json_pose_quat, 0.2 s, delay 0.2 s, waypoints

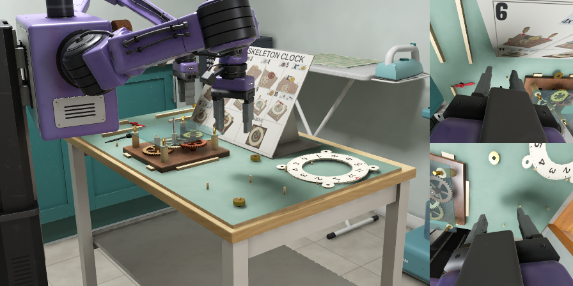R 413 -152 137, 0 0 -100, 60 -80 0, 67. L 457 296 107, 0 -1 -100, 5 -100 1, 41. Base. Camera -139 -1334 501, 37 88 -30, 92 -40 -2
{"right": {"position": [0.413, -0.152, 0.137], "rotation": [0.001, 0.949, 0.316, 0.000], "gripper": 0.067}, "left": {"position": [0.457, 0.296, 0.107], "rotation": [0.005, 1.000, 0.027, 0.001], "gripper": 0.041}, "base": [0.000, 0.000, 0.000]}

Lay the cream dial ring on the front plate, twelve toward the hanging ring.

{"right": {"position": [0.515, -0.217, 0.117], "rotation": [0.004, 0.971, 0.238, 0.003]}, "left": {"position": [0.490, 0.347, 0.107], "rotation": [0.000, 0.949, -0.314, 0.003]}}
